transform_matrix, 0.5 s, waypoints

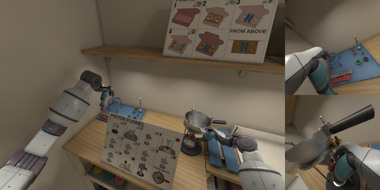R 648 -268 96, -4 88 -47, 100 4 0, 37, tips 21 30 153, 30 89 155, 5 85 154. L 780 331 228, 0 7 -100, -100 3 1, 119, tips 22 30 142, 30 -146 143, 5 -146 144. Base. Camera 138 9 696, 85 9 -52, 10 -99 0
right matrix: -0.016 0.999 -0.039 0.648 0.468 0.042 0.883 -0.268 0.883 -0.004 -0.468 0.096; gripper: 0.037; thumb: 0.021 0.030 0.153; index: 0.030 0.089 0.155; middle: 0.005 0.085 0.154
left matrix: -0.030 -1.000 -0.005 0.780 -0.997 0.030 0.066 0.331 -0.066 0.006 -0.998 0.228; gripper: 0.119; thumb: 0.022 0.030 0.142; index: 0.030 -0.146 0.143; middle: 0.005 -0.146 0.144
base: 0.000 0.000 0.000

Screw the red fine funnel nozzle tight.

right matrix: 0.116 0.971 0.207 0.646 0.454 -0.237 0.859 -0.266 0.883 -0.006 -0.469 0.096; gripper: 0.040; thumb: 0.022 0.029 0.153; index: 0.030 0.088 0.154; middle: 0.005 0.087 0.154
left matrix: -0.030 -1.000 -0.005 0.780 -0.997 0.030 0.066 0.331 -0.066 0.007 -0.998 0.227; thumb: 0.021 0.030 0.141
base: 0.000 0.000 0.001
